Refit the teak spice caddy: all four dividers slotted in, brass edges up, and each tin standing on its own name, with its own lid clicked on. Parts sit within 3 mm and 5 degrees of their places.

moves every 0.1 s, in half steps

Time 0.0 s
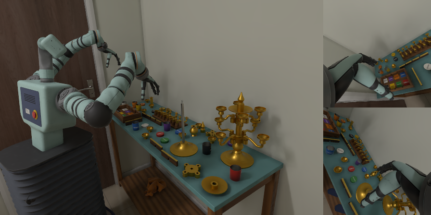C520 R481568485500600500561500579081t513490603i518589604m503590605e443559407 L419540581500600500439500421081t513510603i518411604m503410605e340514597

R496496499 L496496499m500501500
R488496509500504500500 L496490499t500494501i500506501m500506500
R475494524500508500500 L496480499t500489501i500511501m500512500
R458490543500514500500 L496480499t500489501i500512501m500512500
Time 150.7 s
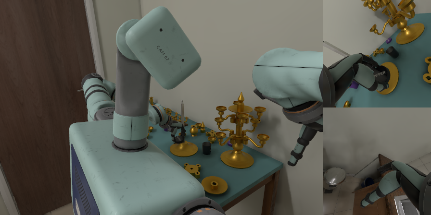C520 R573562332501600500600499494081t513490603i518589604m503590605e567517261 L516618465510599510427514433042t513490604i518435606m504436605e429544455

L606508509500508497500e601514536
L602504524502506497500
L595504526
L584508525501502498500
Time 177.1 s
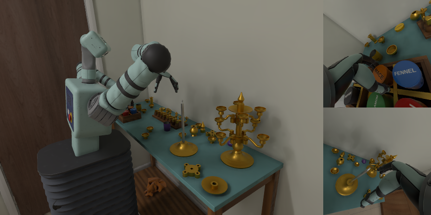C520 R501562481500600500600500493081t513490603i518589604m503590605e495517410 L430627618501600501464501407060t513497604i518425605m503425605e358544606

L500466497m501500500
L516458505500498500500
L548466516500494500500
L577484528500490500500
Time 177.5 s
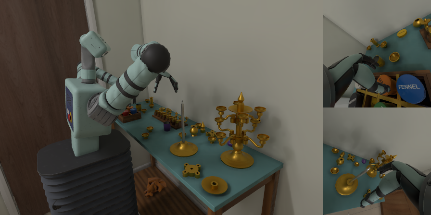C520 R501561481501600500600499493081t513490603i518589604m503590605e495517410 L435621620501600501466501406060t513497604i518424605m504425605e360543606

L592504534500488500500
L598514536500488500500e608518526
L599516534500488500500
L599514534500488500500
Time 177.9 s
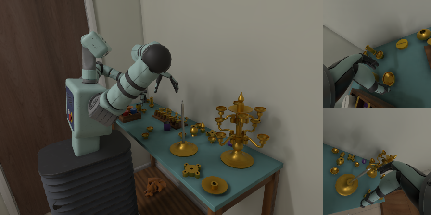C520 R501562482500600500600500493081t513490603i518589604m503590605e495517410 L459624629500600499476500403060t513497604i518424605m504425605e382547612

L596514535501488498500
L596516535503488500500
L598516536503488500500
L594518535501488498500
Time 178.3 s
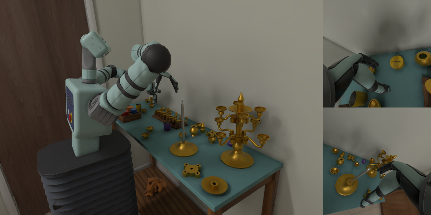C520 R501562481501600500600499493081t513490603i518589604m503590605e495517410 L481629638499600499485499401060t513497604i518424605m504425605e405554611

L586520532501490498500
L563524522503492500500e578536469
L530528510
L508520503
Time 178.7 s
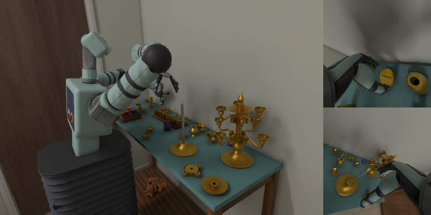C520 R501562481500600500600500493081t513490603i518589604m503590605e495517410 L492635642499600499490499400060t513497604i518424605m504425605e421561606

L499508502
L497500500
L498498499501500498500
L498498499
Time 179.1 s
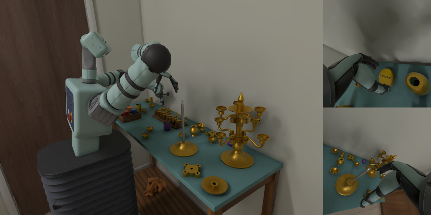C520 R501562481500600500600500493081t513490603i518589604m503590605e495517410 L492635642500600500490500400060t513497604i518424605m504425605e421563605

hold
hold
L500508497
L500522497
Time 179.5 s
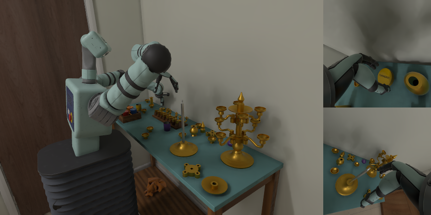C520 R501562481500600500600500493081t513490603i518589604m503590605e495517410 L492637642500600500490500400060t513497604i518424605m504425605e421563605

L498528499501498498500
L498524499
L497512498500500500500
L497502498
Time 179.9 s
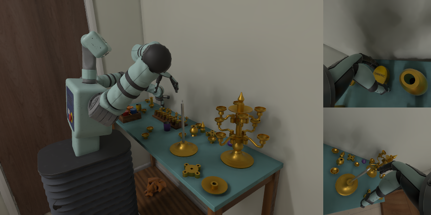C520 R501562481500600500600500493081t513490603i518589604m503590605e495517410 L492642642500600500491500400060t513497604i518424605m504425605e422567605

hold
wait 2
Lt500494500i500505500m500505500
hold
Lt500494500i500505500m500505500
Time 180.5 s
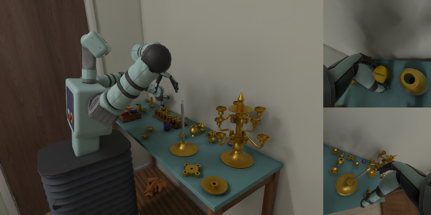C520 R501562481500600500600500493081t513490603i518589604m503590605e495517410 L492642642500600500491500400051t513492604i518429605m504428605e422567605

Lt500495500i500505500m500505500
Lt500495500i500505500m500505500
Lt500495500i500505500m500505500
Lt500499500i500501500m499500500
Lt500491499i499505499m500502499
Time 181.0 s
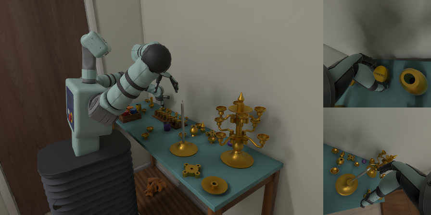C520 R501562481500600500600500493081t513490603i518589604m503590605e495517410 L492642642500600500491500400046t513490604i518432605m503432605e422567605

Lt501483498i499510499m500504499
Lt501477496i499514498m500507499
L498488499m500507499
L496470499t501478495i500516497m500509498
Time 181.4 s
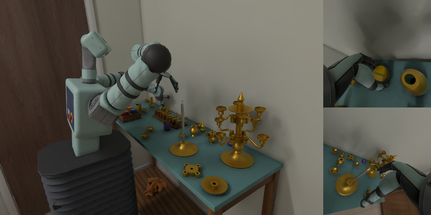C520 R501562481500600500600500493081t513490603i518589604m503590605e495517410 L492641642500600500491500400043t513488604i518433605m503433605e422566605

L478458503498506499500
L447456508494518501500
L423458512492524501500t502478496
L411464516492528501500
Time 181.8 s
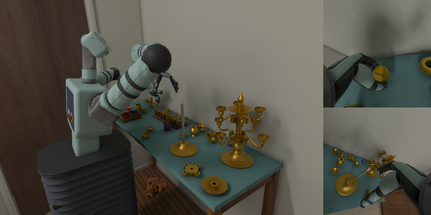C520 R501562481500600500600500493081t513490603i518589604m503590605e495517410 L482633644500600497480497402042t512488604i518433605m503433605e409559610

L408468516490528503500
L411468516489528504500e410468510
L412468514491530506500e413466502
L411468516492530504500
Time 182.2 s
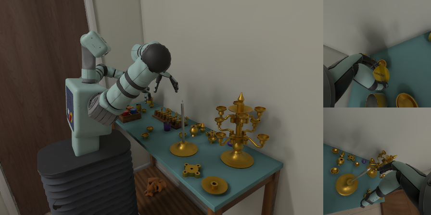C520 R501562481500600500600500493081t513490603i518589604m503590605e495516410 L461626647496599491457490410042t512488604i518433605m503433605e387551613

L414472515492528504500
L420476513492526504500
L440490510495518504500
L469510504496508502500
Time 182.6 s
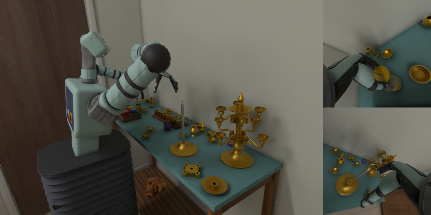C520 R501562481501600500600499493081t513490603i518589604m503590605e495517410 L446623650492599488443485419042t512488604i518433605m503433605e372548611

L490516500
L498508499499502502500
L500500497
L498496496
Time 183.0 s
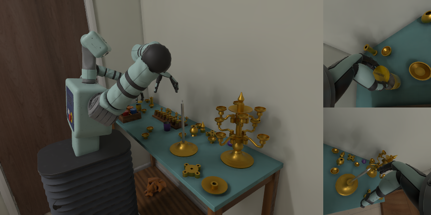C520 R501562482500600500600500493081t513490603i518589604m503590605e495517410 L445626650491599487442484420042t512488604i518433605m503433605e372549611

hold
hold
hold
hold
L496502492
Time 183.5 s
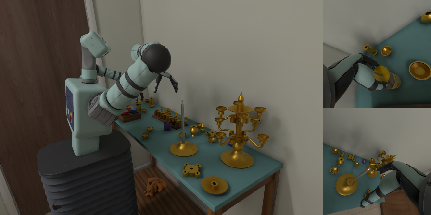C520 R501562481500600500600500493081t513490603i518589604m503590605e495517410 L445625650491599487442484420042t512488604i518433605m503433605e372549611

L494508485498498499500
L492510484
L491508488
L493508490
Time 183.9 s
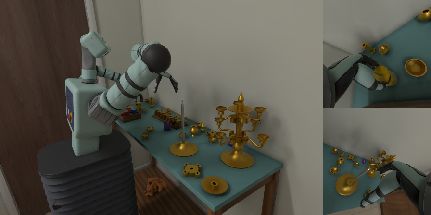C520 R501562481500600500600499493081t513490603i518589604m503590605e495517410 L444628648492599486443484419042t512488604i518433605m503433605e371549611

L494508491501500498500
L496506492510500493500
L496508492517500488500
L496514495517500488500
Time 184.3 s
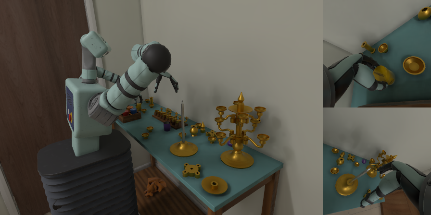C520 R501562482500600500600500493081t513490603i518589604m503590605e495517410 L443631647496600493443492419042t512488604i518433605m503433605e369549610

L498516496513500490500
L498512496
Lt503477495i499514498m501507499
hold
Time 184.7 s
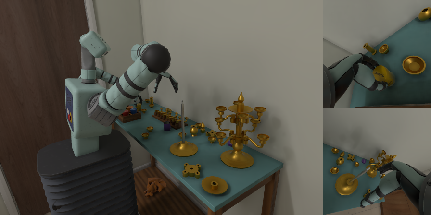C520 R501562481501600500600499493081t513490603i518589604m503590605e495517410 L443632647501600499442500418042t512488604i518434605m503434604e368550610

hold
L500504497500500500500
L500494497
L498478499
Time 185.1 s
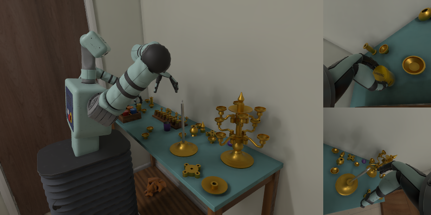C520 R501562481500600500600500493081t513490603i518589604m503590605e495517410 L443632646501600499442500418042t513488604i518433605m503433605e367550610

L494456495500498500500
L474434481500494500500
L454424465500490500500
L432440451500486500500
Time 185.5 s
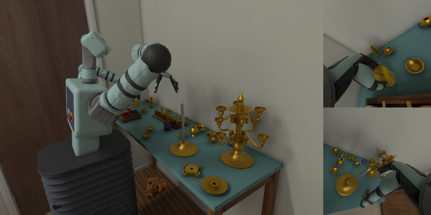C520 R501562482500600500600500493081t513490603i518589604m503590605e495517410 L438620643502600499446500416042t513488604i518433605m504433605e359544606

L419460444500484500500
L413478440500482500500
L413488440499482502500e432480447
L416494442499482502500
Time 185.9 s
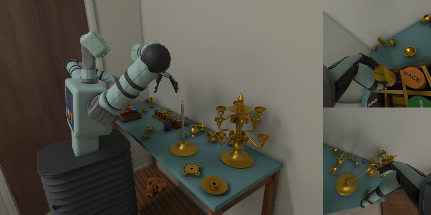C520 R501562481500600500600500493081t513490603i518589604m503590605e495517410 L420614631502600500457501410042t513488604i518433605m504433605e343538595

L427500448497484500500
L452512467
L479522484499496502500
L494518495
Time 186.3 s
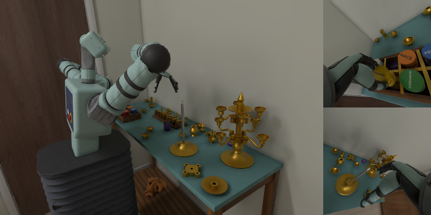C520 R501562481501600500600499493081t513490603i518589604m503590605e495517410 L409617623502600500464501407042t513488604i518433605m504433605e337536588

hold
hold
hold
hold
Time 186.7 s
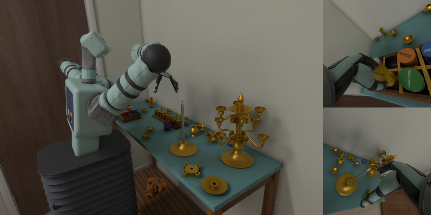C520 R501562482500600500600500493081t513490603i518589604m503590605e495517410 L409618623502600500465500406042t513488604i518433605m504433605e337536588

hold
hold
L498510499500502500500
L496524499
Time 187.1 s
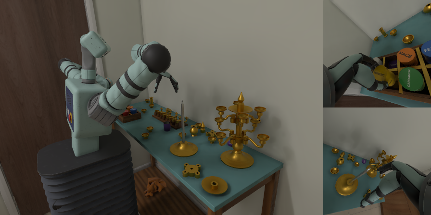C520 R501562481500600500600500493081t513490603i518589604m503590605e495517410 L409619623502600500464500407042t513488604i518433605m504433605e337536589

L497530498
L497532498
L498524499t500478496
L500514497
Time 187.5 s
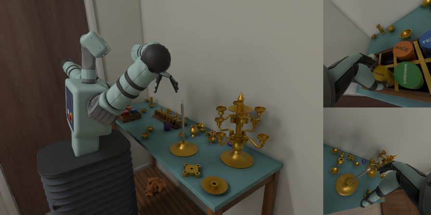C520 R501562482500600500600500493081t513490603i518589604m503590605e495517410 L409626624502600499464500407042t513488604i518433605m504433605e340537592

L500506497
hold
hold
hold
hold
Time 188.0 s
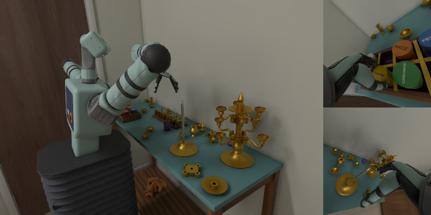C520 R501562481500600500600500493081t513490603i518589604m503590605e495517410 L409627624502600500464500407042t512488604i518433605m504433605e341538593

L498498499
hold
Lt502477495
hold
Lt501486498i499509499m500504500
Lt500498500i500502500m500501500
Lt500501500i500499500m500499500
Lt500501500i500499500m500499500
Lt500502500i500498500m500498500
Lt500502500i500498500m500497500
Lt500508500i500493500m500493500
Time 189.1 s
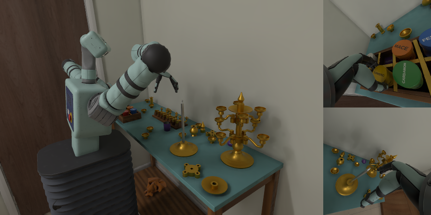C520 R501562481500600500600500493081t513490603i518589604m503590605e495517410 L409628624502600499464500407049t512492604i518430605m503430605e341538593

Lt500507500
Lt500505500
Lt501501500
L500490497
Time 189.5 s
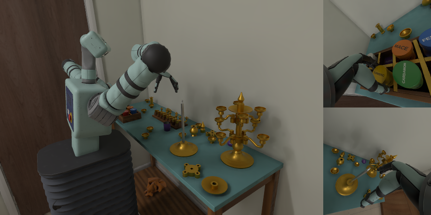C520 R501562481500600500600500493081t513490603i518589604m503590605e495517410 L409627624502600499464500407060t512497605i518424605m503425605e341538593

L500476497
L505462496500502500500
L521450498502510501500
L540448500500518503500
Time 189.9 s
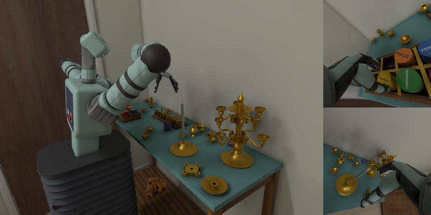C520 R501562481501600500600499493081t513490603i518589604m503590605e495517410 L412619624501600500459500409060t513497605i518424605m503425605e339536590

L557458500500524503500
L567470500502526501500
L570474500502528501500
L566476499502528501500
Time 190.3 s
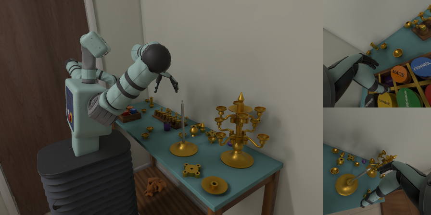C520 R501562482500600500600500493081t513490603i518589604m503590605e495517410 L427613624499600500441500419060t513497605i518424605m503425605e344538596

L550480500502522501500
L531486498501514498500
L512492497
hold
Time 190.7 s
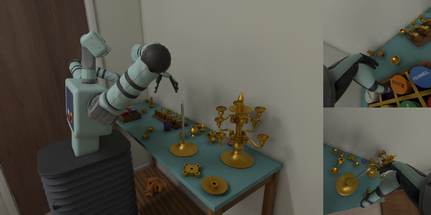C520 R501562481500600500600500493081t513490603i518589604m503590605e495517410 L433611624499600501435500424060t513497605i518424605m503425605e348539599

hold
hold
B499498497
B497490486
B494479469
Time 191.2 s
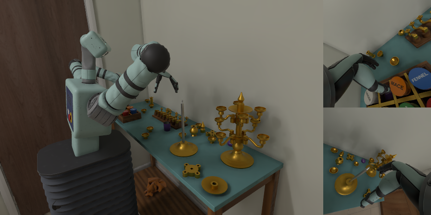C520 R501561479501600499600499491081t513490603i518589604m503590605e494517407 L435612623500600500433500426060t513497605i518424605m503425605e351539598

L504490488502500501500 B490469454
B487461443
B486457438
B486459440
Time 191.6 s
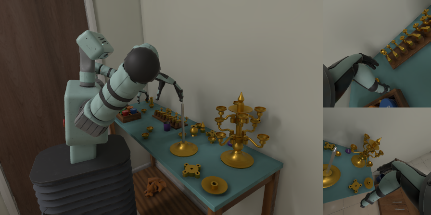C520 R504562444500600500597500475081t513490603i518589604m503590605e484517375 L462611597499600501422500437060t513497605i518424605m503425605e375539588

B488464448
B491473461
B495485478
B500493488
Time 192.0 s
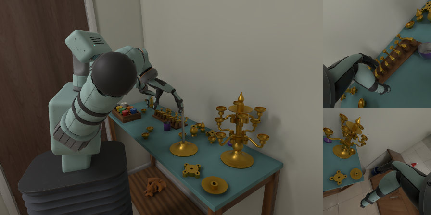C520 R501562418500600500593500464081t513490603i518589604m503590605e474517354 L478610575499600502415500447060t513497605i518424605m503425605e391539578

B505490482
B508481466
B511473451
B514467442
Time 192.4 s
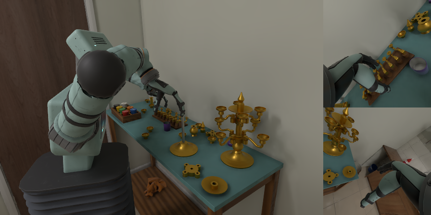C520 R503561410500600498590499457081t513490603i518589604m503590605e470517340 L492612568499600500411500454060t513497605i518424605m503425605e409539572

B514465439
B513467443
B511474453
B508483469
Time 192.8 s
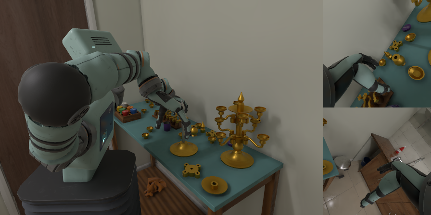C520 R504562376500600500581500441081t513490603i518589604m503590605e459517318 L521611534499600502405500470060t513497605i518424605m503425605e437539556

B503493486
hold
L497500508
hold
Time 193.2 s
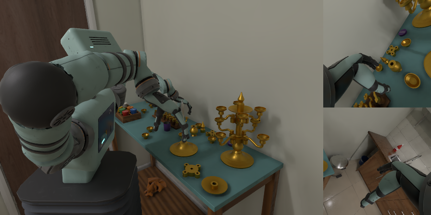C520 R502561371500600499579499438081t513490603i518589604m503590605e457517316 L525611528500600501404500474060t513497605i518424605m503425605e441539554

hold
hold
hold
hold
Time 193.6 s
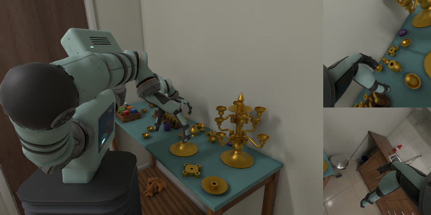C520 R503562371500600500579500438081t513490603i518589604m503590605e458517316 L526611528500600501404500474060t513497605i518424605m503425605e442539554

hold
L516502489500508500500
L535508476502518501500
L553516462503526500500
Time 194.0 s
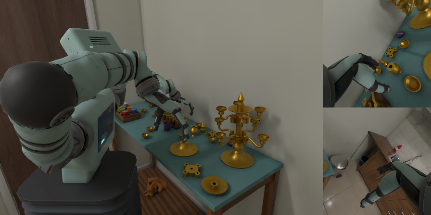C520 R502562371500600499579499438081t513490603i518589604m503590605e458517316 L529612526499600502402500480060t513497605i518424605m503425605e446540554

L566520455503532500500
L570520453503536500500
L572520451504536498500
L572520451504536498500
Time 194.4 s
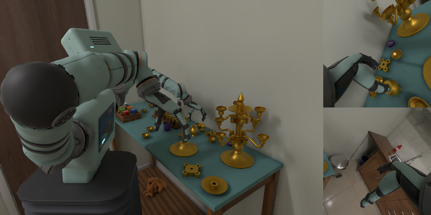C520 R503562371500600499579500438081t513490603i518589604m503590605e458517316 L545618516499600504400499506060t513497605i518424605m503425605e463547552

L572520451502536497500
L572520451502536497500
L573520452502536497500e576528462
L573518452502536497500
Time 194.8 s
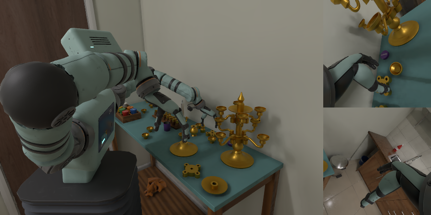C520 R503562371500600499579499438081t513490603i518589604m503590605e457517316 L561623506501600506405499533060t513497605i518424605m503425605e479553546

L570520453502536497500
L570520453502536497500
L572520454504536495500
L568522456504532495500
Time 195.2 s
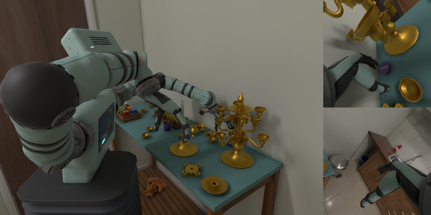C520 R503562371500600499579499438081t513490603i518589604m503590605e457517316 L578628496504600507418499557060t513497605i518424605m503425605e493562535

L559526462502528497500
L535528476502518497500
L512526491500508497500
L498514499500502497500
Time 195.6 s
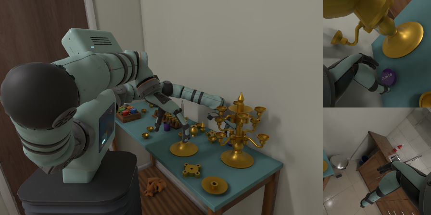C520 R503562371500600500579500438081t513490603i518589604m503590605e457517316 L587635490506600507427500569060t513497605i518424605m503425605e501571525

hold
hold
hold
L500498500
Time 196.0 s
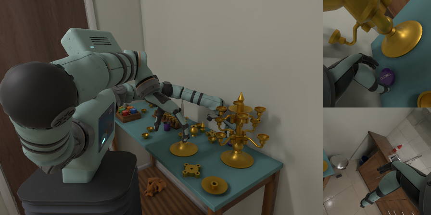C520 R502562371500600499579500438081t513490603i518589604m503590605e457517316 L586635490507599507427500568060t513497605i518424605m503425605e500572525

hold
hold
hold
hold
L496508499
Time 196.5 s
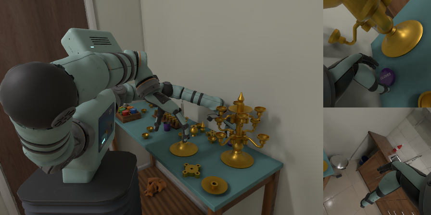C520 R503562371500600499579500438081t513490603i518589604m503590605e457517316 L587636490507599507427500568060t513497605i518424605m503425605e501572525

L496520499
L497526500
L498524499
L498514499
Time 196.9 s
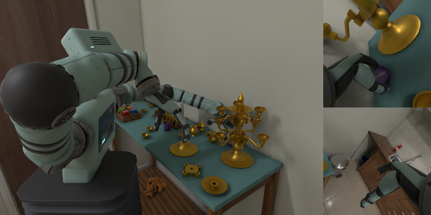C520 R503562371500600499579500438081t513490603i518589604m503590605e457517316 L587642490507599507427500568060t513497605i518424605m503425605e501576524

L496502499
hold
hold
hold
Lt500495500i500505500m500505500
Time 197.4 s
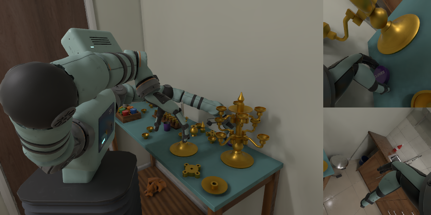C520 R503562371500600499579500438081t513490603i518589604m503590605e457517316 L586642490507599507427500568060t513497605i518424605m503425605e501576524

hold
Lt500495500i500505500m500505500
Lt500495500i500505500m500505500
Lt500496500i500505500m500505500
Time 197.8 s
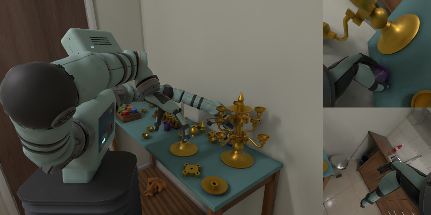C520 R503562371500600499579500438081t513490603i518589604m503590605e457517316 L586642490507599507427500568048t513491605i518431605m503431605e501576524

Lt500496500i500505500m500505500
Lt499500500i499500500m500501500
Lt500491500i500504500m500502500
Lt501483498i499509499m500504499
